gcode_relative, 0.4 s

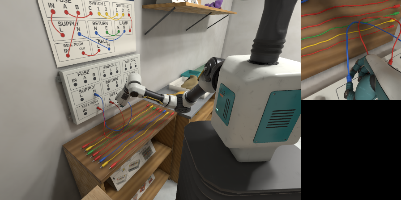R 465 -493 945, 28 -84 -46, 45 54 -71, 2, tips 18 33 108, 20 54 109, 6 45 63, -10 43 56, -22 42 51. Base. Camera 320 383 1404, -4 -88 -47, -100 4 0

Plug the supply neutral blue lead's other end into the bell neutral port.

G91 G1 X6.6 Y-9.4 Z-2.6 A0.2 B0.0 C0.0 S0.0
M100 (thumb) -0.1 -1.3 0.3
M100 (little) -0.4 0.0 -1.0
